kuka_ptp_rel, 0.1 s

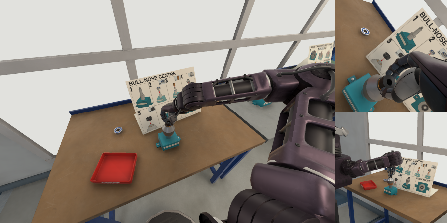R joints 125 60 -124 132 69 -54 59, 438 -154 165, 0 0 -100, 94 35 -1, 24, tips 12 21 104, 20 57 105, 5 57 105, -8 33 49, -18 34 44. Torso joints 619. Base. Camera 129 -34 526, 69 -26 -67, -36 -93 0

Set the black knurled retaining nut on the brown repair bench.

PTP_REL {A1 -2.39, A2 1.19, A3 2.55, A4 -3.37, A5 9.87, A6 1.27, A7 -18.16}
GRIP(8.9)
SET_ring({ring_x 0.1, ring_y 1.0, ring_z -0.7})
